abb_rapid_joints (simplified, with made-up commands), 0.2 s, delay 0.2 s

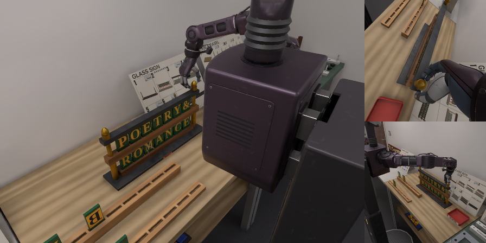R joints 105 65 -125 77 113 -65 -63, 466 -408 243, -17 -38 -91, 36 84 -41, 37, tips 13 15 104, 20 64 105, 6 64 106, -8 34 55, -18 33 49. Torso joints 852. Base. Camera -86 394 729, 50 -65 -58, -80 -60 -1
MoveAbsJ [104.9,65.0,-124.6,76.9,113.3,-65.1,-63.1], v10, fine, tool0;
g_MoveTo 36.7;
Set_thumb [13.1,14.8,104.4];
Set_index [20.2,63.8,105.2];
Set_middle [5.6,64.3,105.7];
Set_ring [-8.4,33.9,55.4];
Set_little [-18.3,33.4,49.3];
Set_torso [851.8];
Set_base [0.0,0.0,0.0];

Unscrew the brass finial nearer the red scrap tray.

MoveAbsJ [105.9,68.7,-123.8,82.8,98.7,-59.5,-2.5], v150, fine, tool0;
g_MoveTo 37.0;
Set_index [20.3,64.1,105.0];
Set_ring [-8.5,33.8,55.3];
Set_little [-18.1,33.4,49.2];
Set_base [-0.2,-0.1,0.0];
